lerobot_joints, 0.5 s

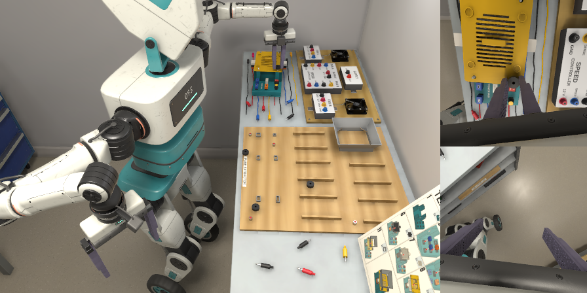R joints 82 112 -53 124 -70 112 -139, 219 -470 229, 0 0 -100, -40 -92 0, 128. L joints 82 111 -82 95 93 -91 -77, 244 636 106, 0 0 -100, 88 48 0, 23. Torso joints 369. Base. Camera 640 -770 993, -33 64 -69, 91 41 -6
{"right_j1.pos": 82.1, "right_j2.pos": 112.1, "right_j3.pos": -53.4, "right_j4.pos": 124.5, "right_j5.pos": -69.7, "right_j6.pos": 111.9, "right_j7.pos": -139.2, "right_grip.pos": 100, "left_j1.pos": 81.9, "left_j2.pos": 110.8, "left_j3.pos": -81.5, "left_j4.pos": 95.1, "left_j5.pos": 93.1, "left_j6.pos": -90.7, "left_j7.pos": -77.0, "left_grip.pos": 18, "t1.pos": 369.3, "forward.pos": 0.0, "left.pos": 0.0, "turn_left.pos": 0.0}

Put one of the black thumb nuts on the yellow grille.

{"right_j1.pos": 82.0, "right_j2.pos": 112.2, "right_j3.pos": -53.6, "right_j4.pos": 124.7, "right_j5.pos": -69.8, "right_j6.pos": 111.6, "right_j7.pos": -139.2, "right_grip.pos": 100, "left_j1.pos": 84.7, "left_j2.pos": 110.6, "left_j3.pos": -83.6, "left_j4.pos": 95.2, "left_j5.pos": 92.1, "left_j6.pos": -91.3, "left_j7.pos": -136.8, "left_grip.pos": 14, "t1.pos": 370.8, "forward.pos": 0.0, "left.pos": 0.0, "turn_left.pos": 0.0}
